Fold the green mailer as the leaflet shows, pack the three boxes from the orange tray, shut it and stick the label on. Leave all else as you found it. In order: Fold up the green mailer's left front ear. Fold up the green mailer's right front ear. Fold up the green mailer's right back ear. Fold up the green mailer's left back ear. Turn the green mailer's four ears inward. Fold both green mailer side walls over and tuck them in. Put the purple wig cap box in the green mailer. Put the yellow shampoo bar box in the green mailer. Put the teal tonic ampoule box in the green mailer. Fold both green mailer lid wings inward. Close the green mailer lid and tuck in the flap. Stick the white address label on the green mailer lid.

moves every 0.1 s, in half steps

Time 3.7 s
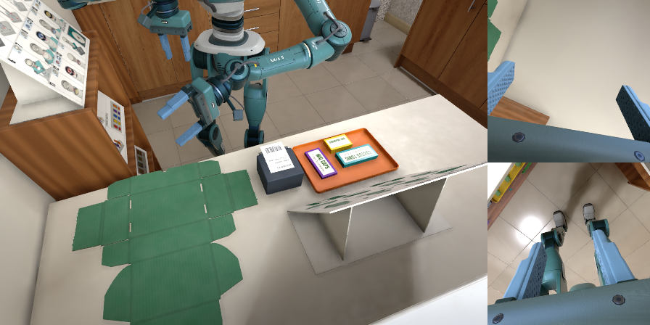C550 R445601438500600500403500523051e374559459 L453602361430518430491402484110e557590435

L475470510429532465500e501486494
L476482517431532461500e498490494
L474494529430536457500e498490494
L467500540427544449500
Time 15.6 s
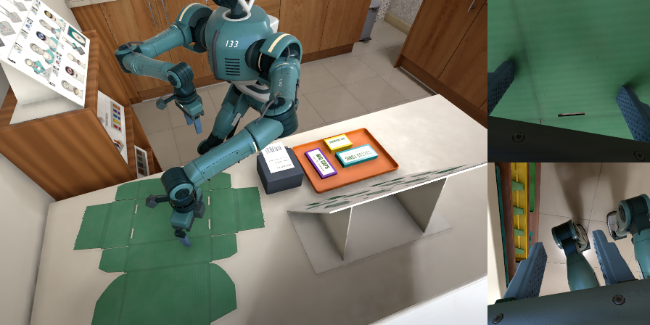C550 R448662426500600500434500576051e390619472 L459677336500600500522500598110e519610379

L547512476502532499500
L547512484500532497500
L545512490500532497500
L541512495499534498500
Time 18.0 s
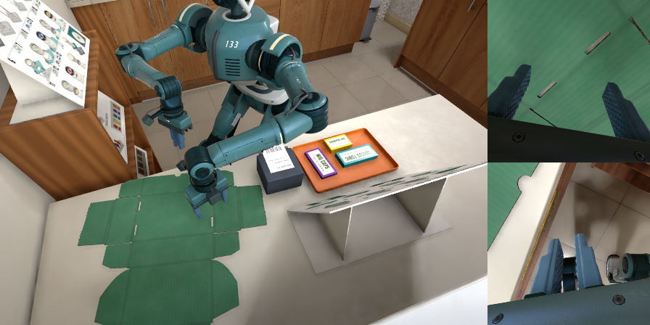C550 R435664403494598482415504552010e392618471 L471672349500600500576500564073e539607380

R452510409477464509500 L531492530500476500460e537492508
R451510407475462510500 L531494530500476500460e536490509
R452510409476462512500 L528494529500478500460
R452512409478464511500 L528500529500480500460
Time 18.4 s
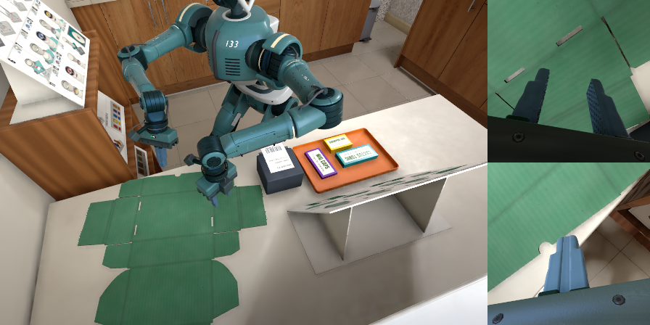C550 R425666383494593464404504526000e394620469 L478670356500600500564500577037e547606382

R461524420480470509500 L522514521500484500463
R468538434483474507500 L514526512502490499500
R482536461489484505500 L506528505
R494526487 L501524502
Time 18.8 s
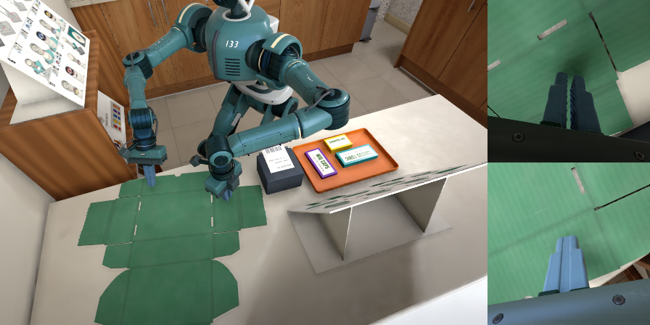C550 R418672370497589454400500508000e398624467 L481674359500600500558500582001e551607383

R500520500 L500520500
R500518500 L500518500
R500512500
hold
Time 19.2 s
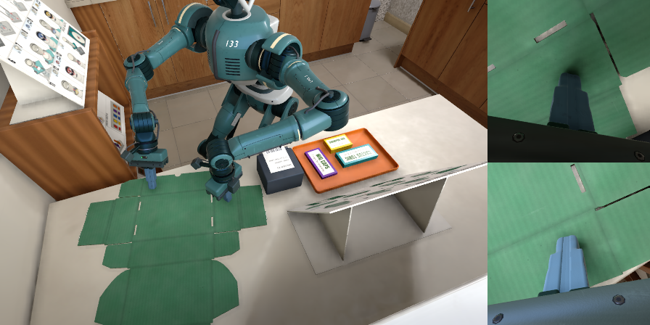C550 R418675370496588452400500508000e397626467 L481677359500600500558500582000e551608383

L500508500
hold
R503506498 L502508496500498500500
R518510497502502499500 L503510476500496500500
R535512495502504499500 L505510452500492500500
R547514494502504499500 L509512440500490500500
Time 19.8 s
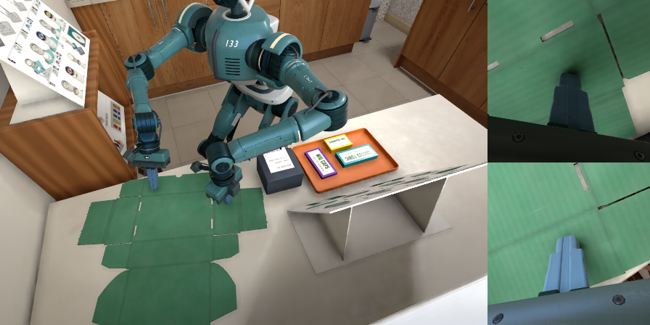C550 R420675369495588452400500509000e399626466 L481677355500600500555500583000e550609382

R551514493502504499500 L514512436500488500500
R551514493502504499500 L518512438500486500500
R551514496 L523512439500486500500
R552514497502502499500 L530512442500484500500
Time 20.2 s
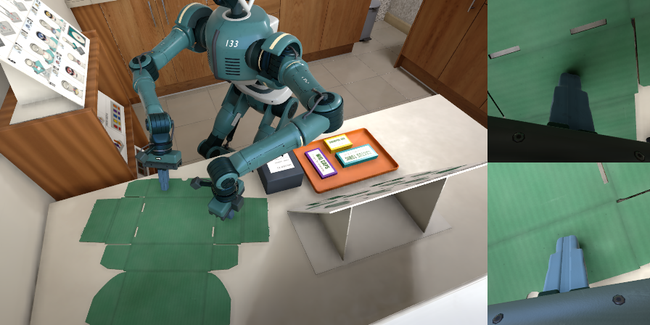C550 R430675368493588452401499512000e404625463 L485677343500600500548500588000e547609382

R552514500503504498500 L535512446500482500500
R553512502 L543512450499480498500
R548512502502502499500 L546512458499480498500e510500503
R533512501 L533512474500486497500
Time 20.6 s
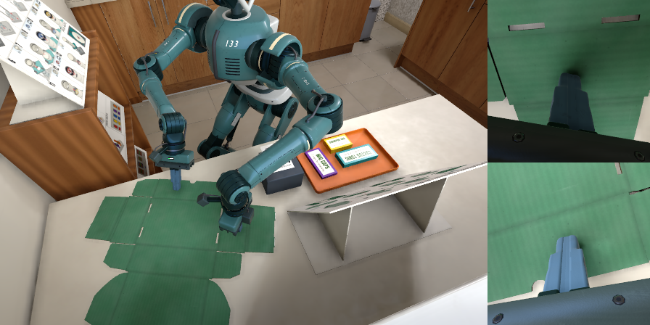C550 R439675368493588453401500515000e409625461 L492677333500600500535500594000e548610382

L517512486
hold
hold
R504514499 L506486505500480500540
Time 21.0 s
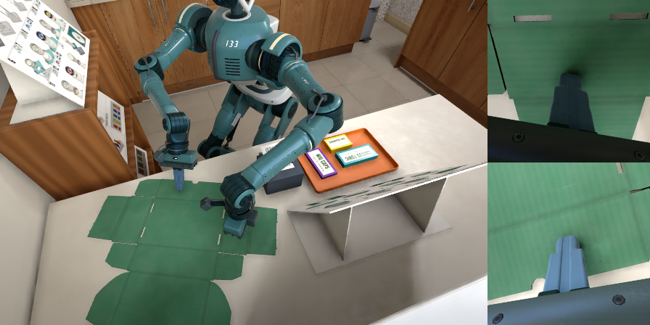C550 R441675369492588452401499515000e409625460 L493677332500600500533500594000e548610382

L506464515503458500540
R504516499 L501462526502440503540
L500478532504428502539
R504518499 L503490532504422502500
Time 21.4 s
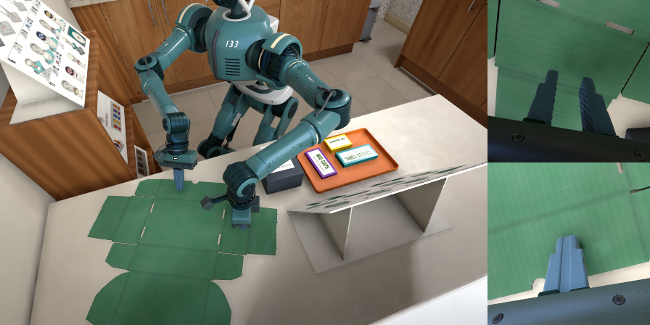C550 R441675369492588452401499515000e409625460 L494670337498600502493498600029e553608383

R504520499 L500494532504420502500
L499496533505420504500e524496510
R504522499 L500496532507420503500e526492513
L502494533507420503500
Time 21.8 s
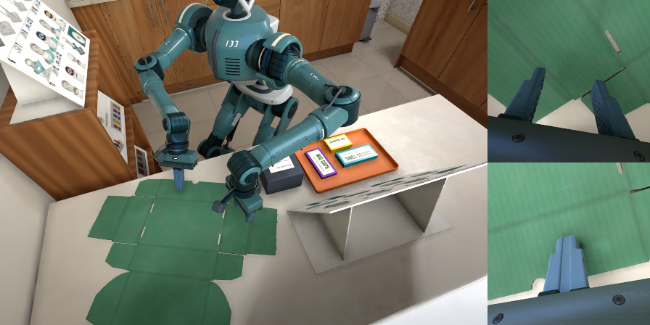C550 R441675369492588452401499515000e409625460 L494669345494600502438495578050e558607386

R504524499503500498500 L502496533507422503500
R504526499 L502496533504422502500
L502498533504424502500
R504528499 L508512543504434502500
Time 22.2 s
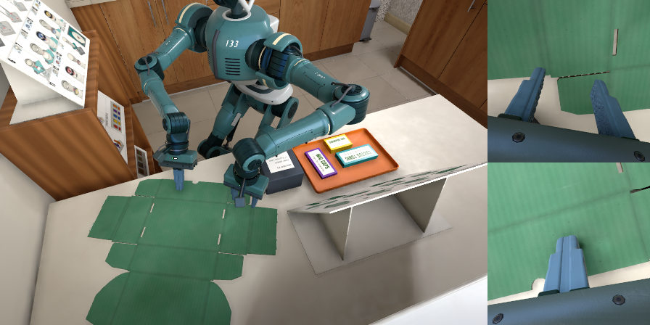C550 R441675369492588452401500515000e409625460 L495667352491600501406491532050e565609389

L513524550504448502500
R504530499 L510520535503470500500
hold
hold
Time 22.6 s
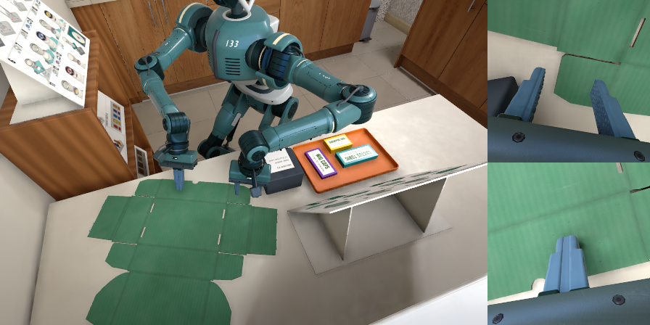C550 R441675369492587452401500515000e409625460 L497670360490599500401490508050e570611391

hold
hold
L499504496
L499506496
